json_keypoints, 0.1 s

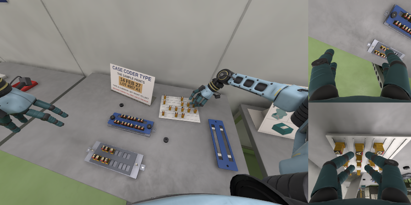R 532 -338 56, 14 46 -88, -96 28 0, 24, tips 19 -20 131, 19 21 131, -19 20 131, -19 -20 131. L 382 340 236, 0 0 -100, 0 -100 0, 112, tips 19 66 131, 19 -66 131, -19 -66 131, -19 66 131. Base. Camera 131 -13 543, 66 -11 -74, -17 -99 0
{"right": {"points": [516.1, -393.7, 161.3, 553.7, -344.3, 56.3, 511.0, -331.8, 56.3], "thumb": [18.7, -20.0, 131.5], "index": [18.6, 20.6, 130.9], "middle": [-18.6, 19.6, 130.7], "ring": [-18.6, -19.9, 131.3]}, "left": {"points": [382.3, 339.9, 356.1, 382.2, 274.2, 236.0, 382.2, 405.9, 236.2], "thumb": [18.6, 66.1, 131.0], "index": [18.6, -66.1, 131.0], "middle": [-18.6, -66.1, 131.0], "ring": [-18.6, 66.1, 131.0]}, "base": [0.0, 0.0, 0.000]}

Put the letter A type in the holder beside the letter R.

{"right": {"points": [516.0, -393.5, 151.7, 553.7, -344.3, 46.6, 511.2, -331.8, 46.5], "thumb": [18.7, -20.7, 130.8], "index": [18.6, 20.2, 130.3], "middle": [-18.6, 19.0, 130.7], "ring": [-18.6, -19.9, 131.4]}, "left": {"points": [382.5, 340.1, 355.7, 382.3, 274.3, 235.6, 382.3, 406.0, 235.7]}}
